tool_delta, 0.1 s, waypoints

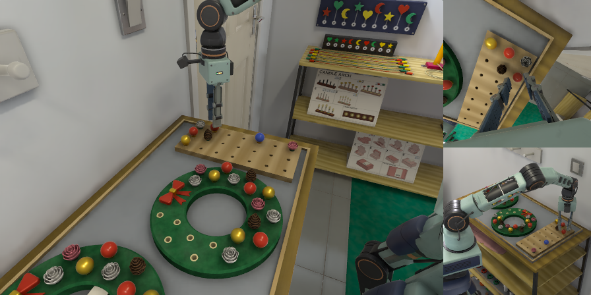R -18 393 690, 0 100 0, -33 0 94, 35. Base. Camera 471, 1 59 81, 100 -1 0

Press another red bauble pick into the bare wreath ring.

R500500518499500499501 B499500500
